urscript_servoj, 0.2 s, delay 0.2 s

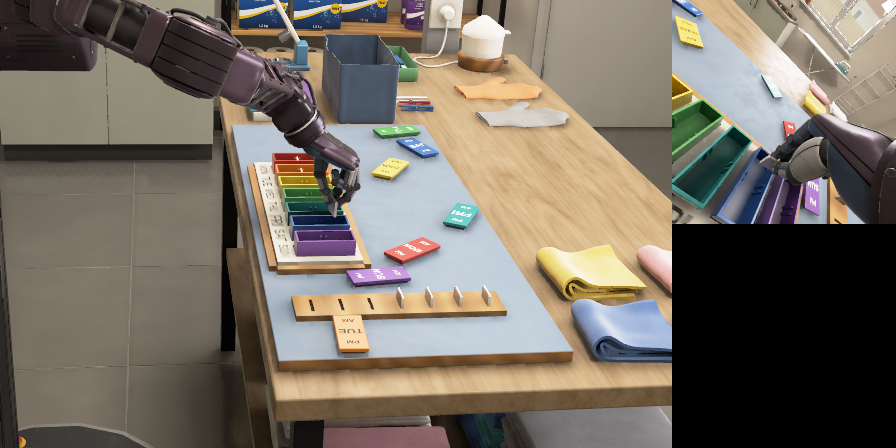R joints 85 55 -113 117 34 -57 84, 489 -186 101, 0 0 -100, 100 0 0, 0, tips 12 31 105, 20 43 106, 5 45 106, -8 35 50, -18 34 46. Torso joints 744. Base. Camera 219 -1770 773, 16 90 -41, 99 -15 5
servoj([1.4819, 0.9661, -1.9694, 2.0345, 0.5908, -1.0005, 1.4742])
rq_move(254)
set_thumb([0.012, 0.031, 0.105])
set_index([0.020, 0.043, 0.106])
set_middle([0.005, 0.045, 0.106])
set_ring([-0.008, 0.035, 0.050])
set_little([-0.018, 0.034, 0.046])
set_torso([0.744])
set_base([0.000, 0.000, 0.0000])

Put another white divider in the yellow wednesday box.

servoj([1.4579, 0.6683, -1.9508, 2.0611, 0.5789, -1.2317, 1.7035])
rq_move(255)
set_thumb([0.014, 0.038, 0.103])
set_index([0.019, 0.043, 0.105])
set_middle([0.005, 0.044, 0.105])
set_little([-0.018, 0.034, 0.045])
set_base([0.000, 0.000, -0.0003])
